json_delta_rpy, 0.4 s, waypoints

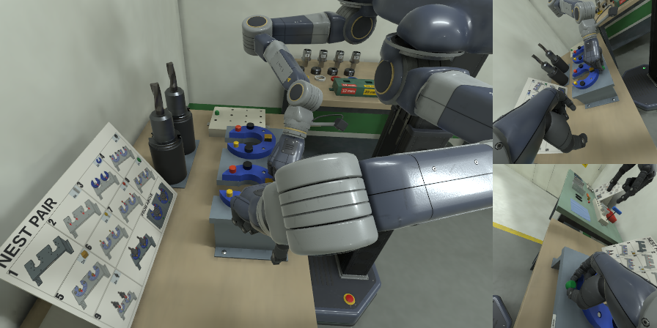R 278 213 147, 0 0 -100, 34 94 0, 5, tips 14 32 124, 16 60 125, 6 45 62, -10 43 56, -22 42 51. L 345 478 291, 0 0 -100, -34 94 0, 34, tips 15 -13 124, 15 -80 125, 6 -44 74, -10 -40 66, -21 -39 59. Base. Camera 379 737 656, 1 -77 -64, -100 -5 3

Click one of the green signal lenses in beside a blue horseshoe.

{"right": {"position": {"x": -1.3, "y": 0.5, "z": 3.6}, "rotation": {"roll": 0.0, "pitch": 0.0, "yaw": 0.1}, "grip": 0.10, "thumb": {"thumb_x": -0.4, "thumb_y": -3.9, "thumb_z": -0.1}, "index": {"index_x": -0.5, "index_y": 4.5, "index_z": 0.0}, "middle": {"middle_x": -0.2, "middle_y": 0.3, "middle_z": 0.8}, "ring": {"ring_x": -0.1, "ring_y": 0.1, "ring_z": -0.4}, "little": {"little_x": 0.4, "little_y": 0.0, "little_z": 0.1}}, "left": {"position": {"x": -0.9, "y": -0.2, "z": 0.0}, "thumb": {"thumb_x": 0.1, "thumb_y": -0.1, "thumb_z": 0.0}, "index": {"index_x": 0.0, "index_y": -0.1, "index_z": 0.0}, "middle": {"middle_x": 0.0, "middle_y": -0.1, "middle_z": -0.7}, "ring": {"ring_x": -0.1, "ring_y": -0.1, "ring_z": -0.6}, "little": {"little_x": 0.3, "little_y": -0.1, "little_z": -0.8}}}
